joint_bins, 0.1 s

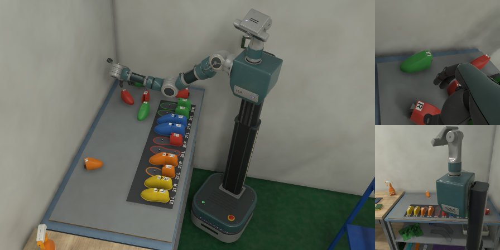R joints 18 42 60 56 -39 -110 125, 138 -746 136, -10 -29 -95, -95 31 1, 58, tips 15 10 124, 24 83 125, 6 83 125, -10 40 66, -21 39 59. Torso joints 850. Base. Camera 1523 489 1519, -64 -36 -68, -54 84 7

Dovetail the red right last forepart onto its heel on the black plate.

127 128 128 129 129 127 128 153 128 128 128 128 128 128 128 128 128 128 128 128 128 128 128 121 128 128 128
